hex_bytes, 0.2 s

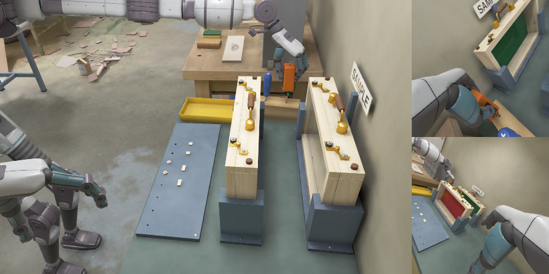R -281 436 359, 27 96 11, 90 -29 33, 119, tips 21 -14 152, 30 130 154, 6 130 155. L 286 600 1135, 6 100 6, -81 1 58, 28, tips 44 -36 151, 25 -90 155, 6 -79 152. Base. Camera 783, -4 62 79, 100 6 0

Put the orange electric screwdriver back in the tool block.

80080080080080080000080080080080080080080080080080C7F883480981C7B6E41800800800800800800800800800800800800
